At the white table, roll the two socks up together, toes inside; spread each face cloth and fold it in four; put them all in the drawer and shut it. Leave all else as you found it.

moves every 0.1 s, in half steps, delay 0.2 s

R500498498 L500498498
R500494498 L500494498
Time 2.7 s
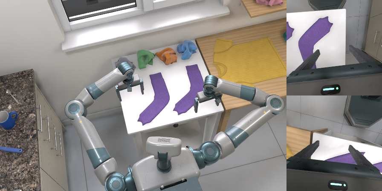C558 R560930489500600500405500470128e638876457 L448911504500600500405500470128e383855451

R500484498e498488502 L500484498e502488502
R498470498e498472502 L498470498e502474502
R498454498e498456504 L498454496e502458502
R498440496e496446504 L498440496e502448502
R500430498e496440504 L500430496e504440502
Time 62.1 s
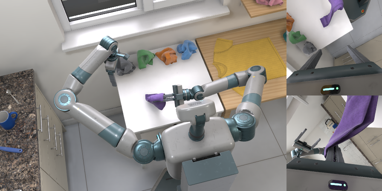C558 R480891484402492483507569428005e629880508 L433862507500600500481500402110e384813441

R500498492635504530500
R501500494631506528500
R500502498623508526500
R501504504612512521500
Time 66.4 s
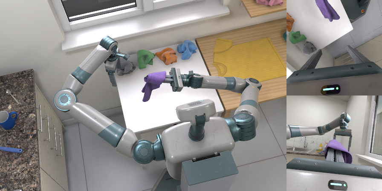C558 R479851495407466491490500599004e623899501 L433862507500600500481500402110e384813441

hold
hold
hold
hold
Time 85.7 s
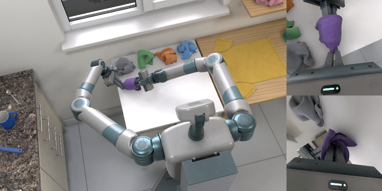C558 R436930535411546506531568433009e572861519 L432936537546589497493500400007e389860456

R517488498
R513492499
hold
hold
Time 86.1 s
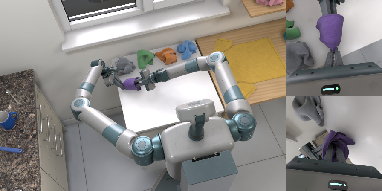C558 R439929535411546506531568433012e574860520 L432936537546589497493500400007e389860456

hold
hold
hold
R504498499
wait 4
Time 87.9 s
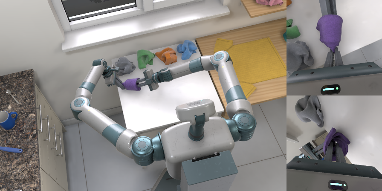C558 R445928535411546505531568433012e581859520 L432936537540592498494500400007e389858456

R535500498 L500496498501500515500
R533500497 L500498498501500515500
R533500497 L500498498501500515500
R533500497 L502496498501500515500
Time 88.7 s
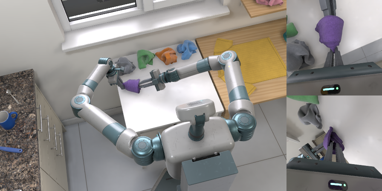C558 R455929534411546505531568433012e591860520 L431936537526597499494500400007e390854458

R534498495 L502496498500500510500
R534498495 L502498498500500508500
R534498495 L500498498500500508500
R533498497 L500498498500500508500
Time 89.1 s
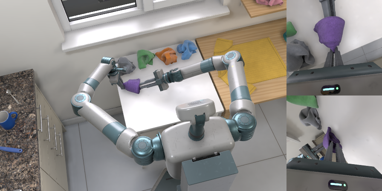C558 R461929534411546505531568433012e596860520 L431936537520598499494500400007e391852459

R531498497 L500496498500500508500
R529498498 L500496498500500508500
R523498497
R515498497 L502498498501500504500
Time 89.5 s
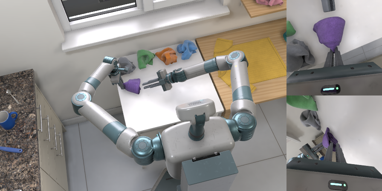C558 R466929533411546505531568434012e601860520 L431936537515599499494500400007e391851460

hold
hold
hold
L500496498
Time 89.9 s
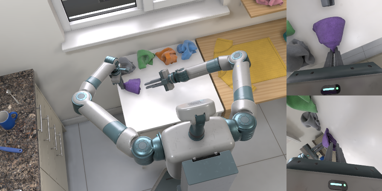C558 R469929533411546505531568433012e604860519 L431936537512599499494500400007e392850460

L500496498500500500523
hold
hold
hold
hold
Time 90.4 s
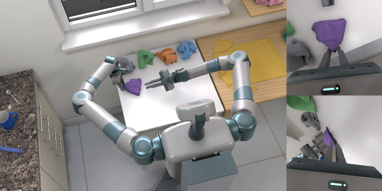C558 R469929533411546505531568433012e604860519 L431936537512599499494500400030e392850460

hold
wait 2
R508492500502500502534 L498494500
R514486501 L494490499
R528474504 L488478499
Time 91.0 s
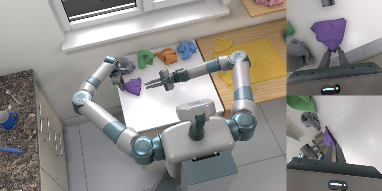C558 R469929533411546505531568433012e604860519 L431936537512599499494500400030e392850460

R540460505498502500500 L482466500
R555442512494508499500 L480444499501506504500
R568428515488514497500 L480426499502510509500
R575422521480522496500 L484408498503516515500e506446508
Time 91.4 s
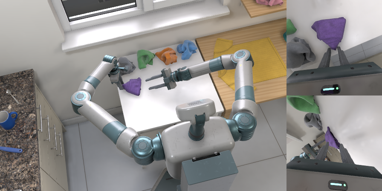C558 R473925534411545506530568433046e608858519 L429932537512599499494500400030e391849459

R579422522475528494500 L486398499502518519500e509436506
R573430521470530495500 L489404495502524517500
R569442520470532497500 L492414490501528513500
R562452516467530499500 L497426479500532508500
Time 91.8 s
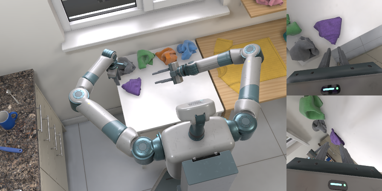C558 R485913538413548512523560423046e618845517 L426918538504600500485501401030e390842459

R559458513467530501500 L501432467499534504500
R555462512465530502500 L507438452500536502500
R553464510465530502500 L511440441500536500500
R549468509465530502500 L515446425500538500500
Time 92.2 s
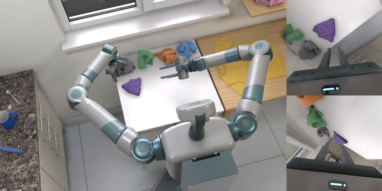C558 R495905541416551518508545411046e626835514 L425906534500600500468500405030e390834457

R548472507467530503500 L517452414498538500500e469478454
R542478505467530503500 L522460402498536500500e467480447
R538482504467530501500 L525468397498534500500e467484445
R529490500471524502500 L524478403498530500500e470494450
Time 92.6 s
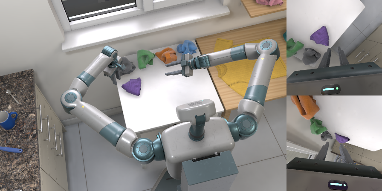C558 R503900542418554522491526404046e633829510 L427898523500600501449500414030e385831450

R521492499477520501500 L521486417498526500500e476500460
R513496499484514500500 L516492440498518500500e484500472
R509498498490510500500 L511496459498512500500
L507498477
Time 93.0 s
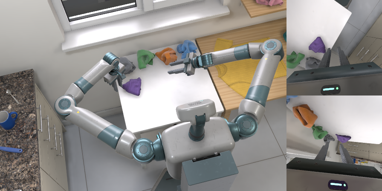C558 R508898543421557524478511403046e637826508 L431894508500600501435500424030e379829441

hold
hold
hold
hold
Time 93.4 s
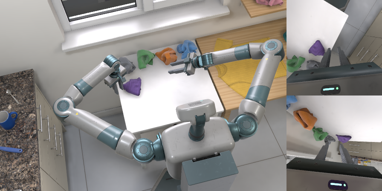C558 R508898543422558525475507404046e637826508 L432894504500600500432500427030e378828438

hold
hold
R498498498
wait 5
R501500504496504501500
R504500517489512504500
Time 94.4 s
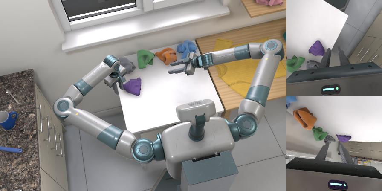C558 R508898543422558525475507404046e637826508 L432894504500600500432500426030e378828438

R509502535480524506500
R512502554472534508500e497516505
R519504570462546512500e497520505
R524506585453556516500e499526506
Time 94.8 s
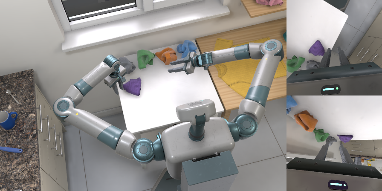C558 R509899546423558527467500405046e637827508 L432894504500600500432500426030e378828438

R534510596445566518500
R544514606437576523500
R553518608430582527500
R562522608425590532500
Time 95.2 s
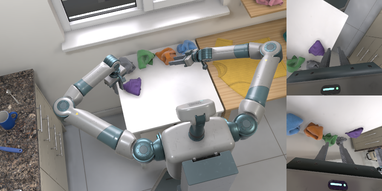C558 R513900561428560535441473424046e637831509 L432894504500600500432500426030e378828438

R572526607420594537500e501558504
R579532602415598540500e506564501
R587538594412600544500e506564499
R590542582412600546500e502560500 L500498498
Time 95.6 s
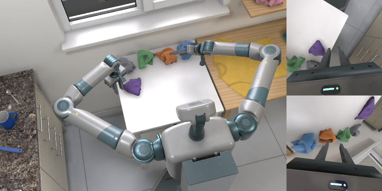C558 R523904578436564542424438479046e638838509 L432894504500600500432500426030e378828438

R593544570412600546500e502558498
R591544560414598546500e505556495
R587542549416594547500e506554493
R584542537418590545500e506550491
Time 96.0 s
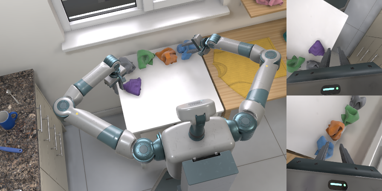C558 R537911592443571542451430551046e639848509 L432894504500600500432500426030e378828438

R580538528424584544500e506544493
R572536518430576539500e504542493
R563530512439566535500e504538493
R554526508446556531500e502536492
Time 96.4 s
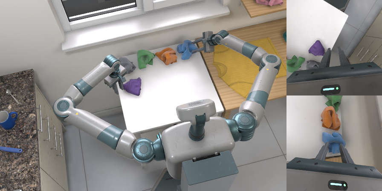C558 R551918598444574537504458591046e641856507 L432894504500600500432500426030e378828438

R544520506455546527500
R534516504465536521500
R522508501476526515500
R513504499
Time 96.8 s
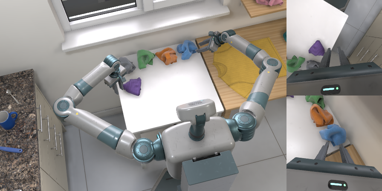C558 R559923600442575532538490592046e642861506 L432894504500600500432500426030e378828438

R507500497495508503500
R502498498
hold
R500498498500500500500
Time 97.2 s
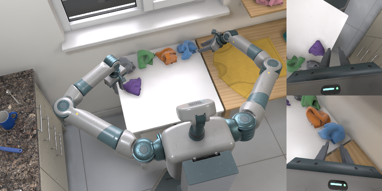C558 R562924600441574531546500589046e643862505 L432894504500600500432500426030e378828438

hold
R500498498500500500497
hold
R501500496502504502497
R499504496505508505500
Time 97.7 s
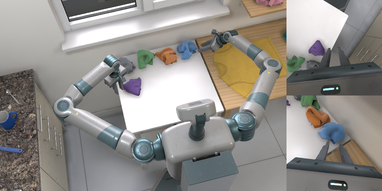C558 R562924600441574531547500589043e643862505 L432894504500600500432500426030e378828438

R499510494506512510497
R499514494509518512500
R497518493511522515500
R493520494513526517500
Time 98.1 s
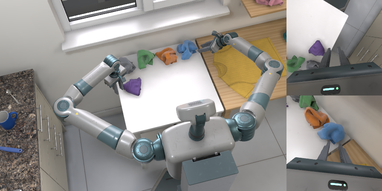C558 R562925600440572536551499586037e645863504 L432894504500600500432500426030e378828438

R491518496514528520500
R488518497516528520500
R488518499514526520500
R478516505511520515500
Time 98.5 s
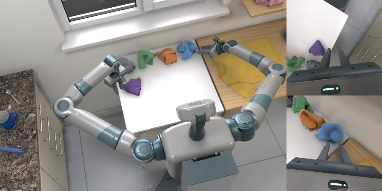C558 R561929600440563549563499578037e650866500 L432894504500600500432500426030e378828438

R470516514508512512500
R462518524
R464516533
R466516531502502500500
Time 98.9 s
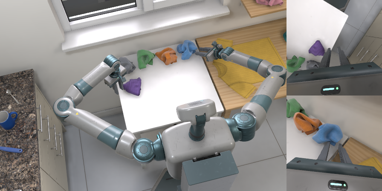C558 R557932601441555559571500571037e650869499 L432894504500600500432500426030e378828438

R474518525
R482516516
R490512510
hold
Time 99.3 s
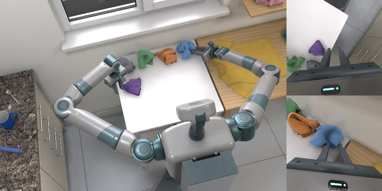C558 R552935607441554560571500570037e644872502 L432894504500600500432500427030e378828438

hold
hold
R501506496498500500497
R503506495
R504506493498500498497
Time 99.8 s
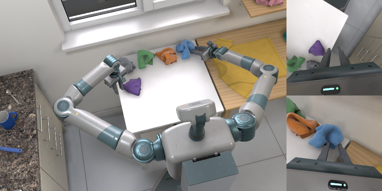C558 R551935608441554560571500570037e641873503 L432894504500600500432500426030e378828438

R507506489
R509506488498500498497
R509504486
R509504486498500498497
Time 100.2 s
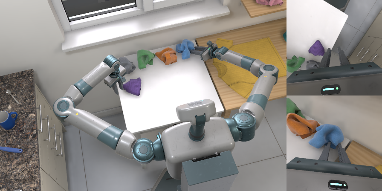C558 R551935607441554560571500570031e642873503 L432894504500600500432500426030e378828438

R509504486
R507504487500500498497
R507504487
R506504491500500498497
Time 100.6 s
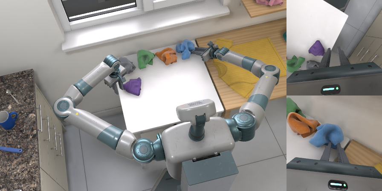C558 R552935606441554560571500570026e643872502 L432894504500600500432500426030e378828438

R504504493
R503504495498500498497
hold
R503504497498500500497
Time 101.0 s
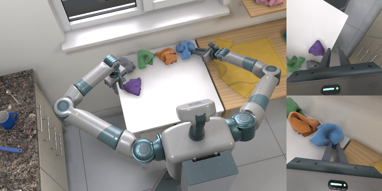C558 R553935605441554560571500570020e644873502 L432894504500600500432500426030e378828438

hold
R503504497498500500497
hold
R503504497498500498497
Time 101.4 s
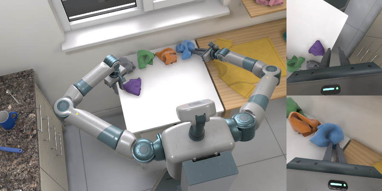C558 R553935605441554560571500570016e644872502 L432894504500600500432500426030e378828438

hold
R501504496500500498497
hold
hold
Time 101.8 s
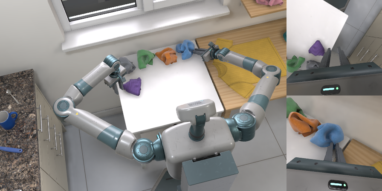C558 R553935605441554560571501570011e644872502 L432894504500600500432500426030e378828438

hold
hold
R503504495498500498497
hold
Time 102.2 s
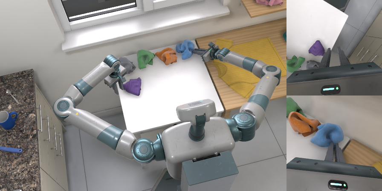C558 R553935605441554560571500570009e644872502 L432894504500600500432500426030e378828438

R504504493498500498497
R504504491
R507504489
R507504489
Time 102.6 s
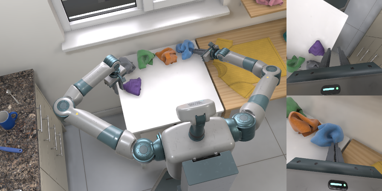C558 R553935605441554560571500570004e645872501 L432894504500600500432500426030e378828438

R507504489
R504504491498500500504
hold
hold
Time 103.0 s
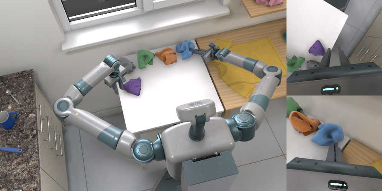C558 R554935604441554560571500570004e646872501 L432894504500600500432500426030e378828438

hold
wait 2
R503500488
R502494480
R500484463498500498500
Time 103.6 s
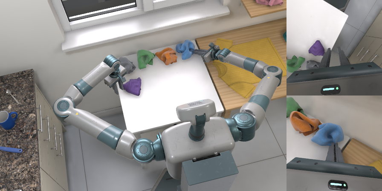C558 R554935604441554560571500570004e646872501 L432894504500600500432500426030e378828438

R500470447497500497500
R498450428497498497500
R495434413497496497500
R493424404495494495500e547468472
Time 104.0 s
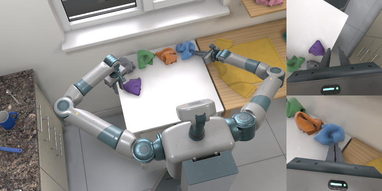C558 R554933598442555559571500570004e649873498 L432894504500600500432500426030e378828438

R491418404494494492500e542454479
R488412407492492490500
R485410411490490490500
R483408414490488490500
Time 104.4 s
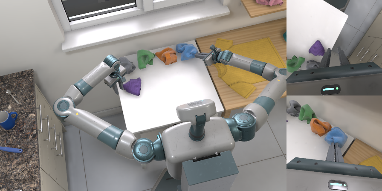C558 R553921583442559557570500572004e657869493 L432894504500600500432500426030e378828438

R482404418490488490500
R479402421490488490500
R476400423490488490500e498438510
R474400424490488490500
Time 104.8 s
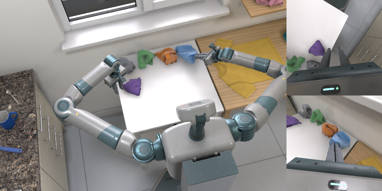C558 R551906570443565551566499575004e661860491 L432894504500600500432500426030e378828438

R470400425491488488500
R465400427491486488500
R463400428491484488500
R458400431491484488500
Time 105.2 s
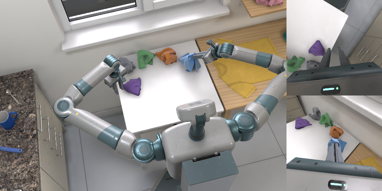C558 R546891558444570544561499579004e661850492 L432894504500600500432500426030e378828438

R456402431491484488500
R453402434491484486500e446432537
R453406436491484486500e445428535
R455416445492486488500
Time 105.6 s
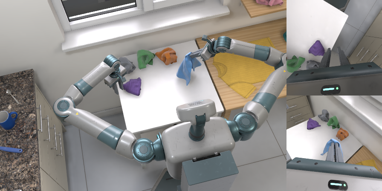C558 R540875548446576535554500584004e656841497 L432894504500600500432500426030e378828438

R461428454494488490500
R471448467
R483464478497494497500
R491482488
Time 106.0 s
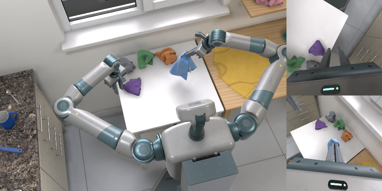C558 R533862539449581528548500588004e648830502 L432894504500600500432500426030e378828438

hold
hold
hold
hold
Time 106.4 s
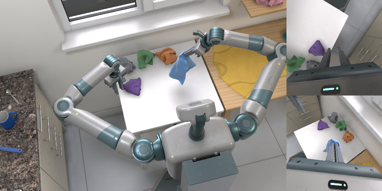C558 R531859537449582526546500589004e645827503 L432894504500600500432500426030e378828438

hold
hold
hold
hold
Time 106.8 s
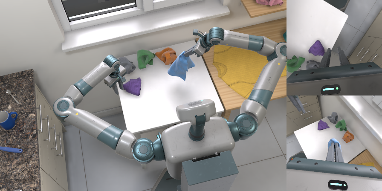C558 R531859537449582526546500589004e645827503 L432894504500600500432500426030e378828438

hold
hold
hold
hold
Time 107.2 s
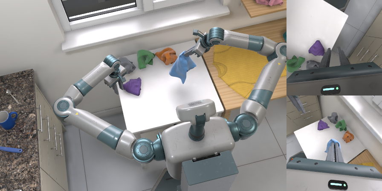C558 R531859537449582526546500589004e645827503 L432894504500600500432500426030e378828438

hold
hold
hold
hold
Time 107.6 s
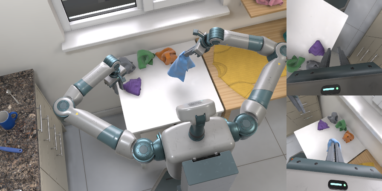C558 R531859537449582526546500589004e645827503 L432894504500600500432500426030e378828438

hold
hold
hold
hold
